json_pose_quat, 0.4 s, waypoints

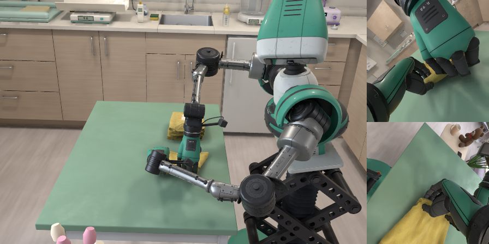R 403 92 34, 0 -39 -92, 11 92 -39, 13, tips 15 33 124, 21 61 125, 4 61 125, -12 61 121, -28 62 109. L 509 91 28, -1 -40 -92, -1 92 -40, 14, tips 16 -32 124, 21 -61 126, 4 -61 126, -12 -61 122, -27 -62 109. Base. Camera 439 1315 850, 0 -89 -46, -100 -2 3
{"right": {"position": [0.403, 0.092, 0.034], "rotation": [0.009, 0.054, 0.979, -0.199], "gripper": 0.013, "thumb": [0.015, 0.033, 0.124], "index": [0.021, 0.061, 0.125], "middle": [0.004, 0.061, 0.125], "ring": [-0.012, 0.061, 0.121], "little": [-0.028, 0.062, 0.109]}, "left": {"position": [0.509, 0.091, 0.028], "rotation": [0.004, 0.002, -0.979, 0.202], "gripper": 0.014, "thumb": [0.016, -0.032, 0.124], "index": [0.021, -0.061, 0.126], "middle": [0.004, -0.061, 0.126], "ring": [-0.012, -0.061, 0.122], "little": [-0.027, -0.062, 0.109]}, "base": [0.000, 0.000, 0.000]}

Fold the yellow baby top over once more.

{"right": {"position": [0.404, 0.097, 0.035], "rotation": [0.005, 0.053, 0.988, -0.147], "gripper": 0.027, "thumb": [0.015, 0.024, 0.124], "index": [0.021, 0.070, 0.125], "middle": [0.004, 0.069, 0.125], "ring": [-0.012, 0.070, 0.122], "little": [-0.028, 0.072, 0.109]}, "left": {"position": [0.509, 0.096, 0.029], "rotation": [0.001, 0.002, -0.989, 0.150], "gripper": 0.027, "thumb": [0.015, -0.024, 0.125], "index": [0.021, -0.070, 0.125], "middle": [0.004, -0.069, 0.126], "ring": [-0.012, -0.070, 0.122], "little": [-0.027, -0.072, 0.109]}, "base": [0.000, 0.000, 0.001]}
